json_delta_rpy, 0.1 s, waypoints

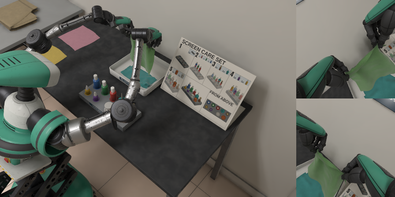R 725 -223 262, 21 13 -97, 95 19 23, 0, tips 13 40 126, 21 51 126, 4 48 126, -12 47 121, -28 49 109. L 741 -76 236, 20 -17 -97, -94 25 -24, 0, tips 15 -45 123, 21 -57 126, 4 -52 124, -13 -49 122, -28 -52 109. Base. Camera -159 -912 1124, 52 41 -75, 62 -78 1

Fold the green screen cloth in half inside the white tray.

{"right": {"position": {"x": 0.2, "y": 0.5, "z": -0.3}, "thumb": {"thumb_x": 3.6, "thumb_y": 21.3, "thumb_z": -7.1}, "index": {"index_x": -1.2, "index_y": -12.9, "index_z": -4.9}, "middle": {"middle_x": 0.0, "middle_y": -5.2, "middle_z": -2.8}, "ring": {"ring_x": 0.2, "ring_y": 0.3, "ring_z": -0.3}}, "left": {"position": {"x": 0.0, "y": 0.1, "z": 0.0}, "rotation": {"roll": -0.5, "pitch": 0.1, "yaw": 0.4}, "thumb": {"thumb_x": 1.8, "thumb_y": -8.3, "thumb_z": -3.5}, "index": {"index_x": -0.5, "index_y": 8.4, "index_z": -2.8}, "middle": {"middle_x": 0.1, "middle_y": 0.5, "middle_z": -0.4}, "ring": {"ring_x": 0.0, "ring_y": -0.9, "ring_z": 0.0}, "little": {"little_x": 0.1, "little_y": 0.0, "little_z": 0.0}}}
